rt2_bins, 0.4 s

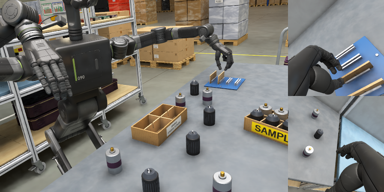R 497 -303 253, 0 0 -100, 100 0 0, 96, tips 15 -12 123, 21 106 124, 4 106 125, -13 107 122, -28 104 102. L 431 631 79, 0 0 -100, -97 -25 0, 15, tips 15 -31 125, 24 -61 126, 6 -61 125, -10 -41 65, -22 -39 60. Base. Camera 1139 -531 456, -72 59 -36, 66 75 -9

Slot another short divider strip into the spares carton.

0 128 128 128 128 128 128 0 128 128 128 128 128 128 128 128 128 128 128 128 128 128 128 128 127 105 128 128 128 216 128 128 128 128 128 128 128 128 128 128 128 128 128 128 128 128 128 128
